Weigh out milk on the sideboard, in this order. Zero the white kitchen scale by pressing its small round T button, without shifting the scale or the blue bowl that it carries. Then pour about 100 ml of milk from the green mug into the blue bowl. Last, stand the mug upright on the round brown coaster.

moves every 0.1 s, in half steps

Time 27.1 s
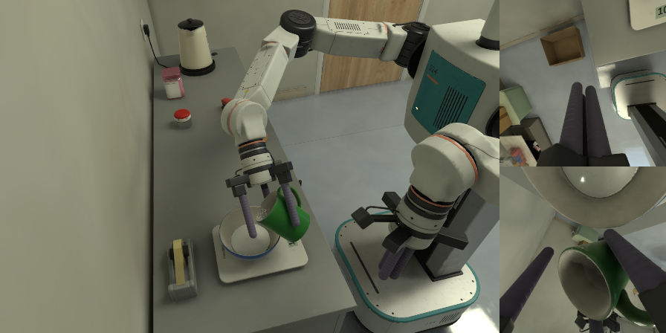C543 R510651357524566429507572570091e533596493 L558646327482597484481512597008e657584291

hold
hold
hold
hold
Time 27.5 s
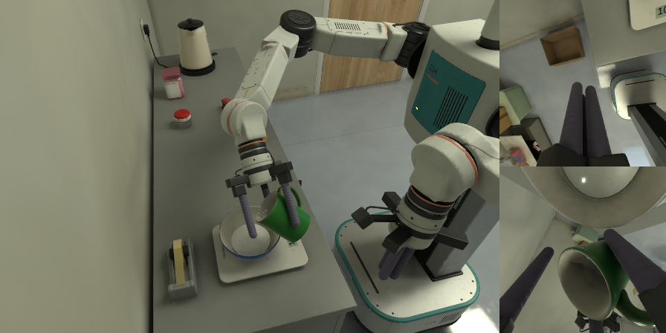C543 R510651357524566429507572570091e533596493 L558646327482597484481512597008e657584291

hold
hold
hold
hold
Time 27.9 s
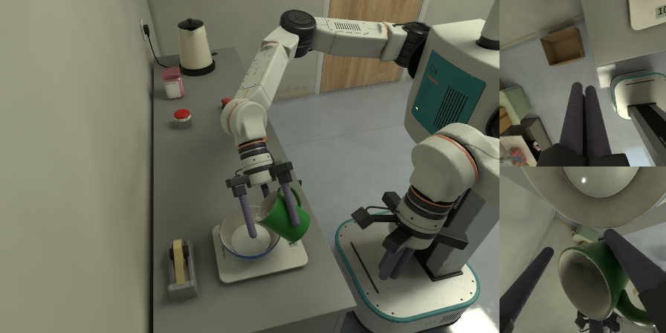C543 R510651357524566429507572570091e533596493 L558646327482597484481512597008e657584291

hold
hold
hold
hold
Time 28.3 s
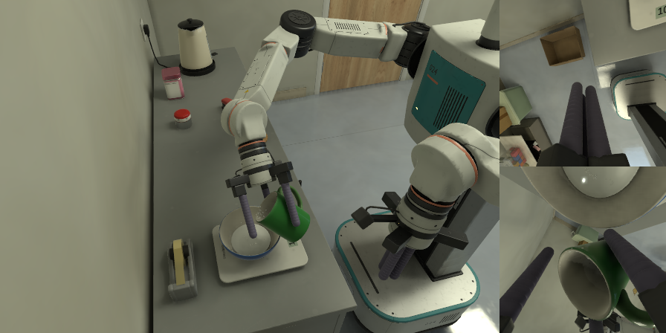C543 R510651357524566429507572570091e533596493 L558646327482597484481512597008e657584291

hold
hold
hold
hold
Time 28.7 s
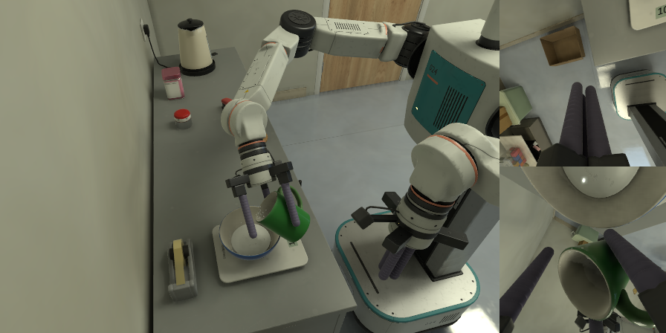C543 R510651357524566429507572570091e533596493 L558646327482597484481512597008e657584291

hold
hold
hold
hold
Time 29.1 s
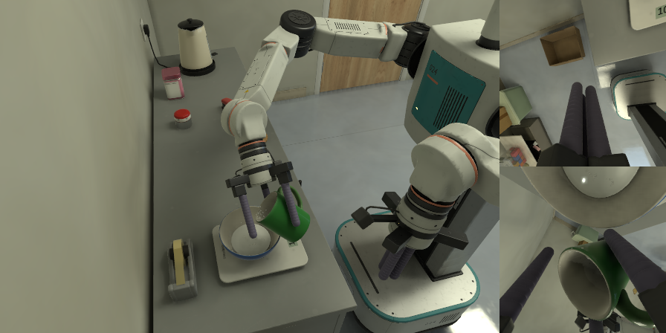C543 R510651357524566429507572570091e533596493 L558646327482597484481512597008e657584291

hold
hold
hold
hold
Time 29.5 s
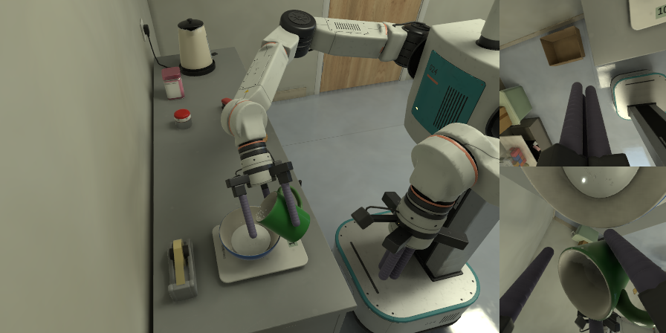C543 R510651357524566429507572570091e533596493 L558646327482597484481512597008e657584291

hold
hold
hold
hold
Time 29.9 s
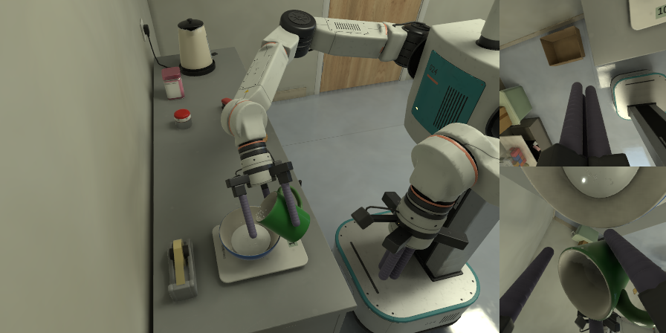C543 R510651357524566429507572570091e533596493 L558646327482597484481512597008e657584291

hold
hold
hold
hold
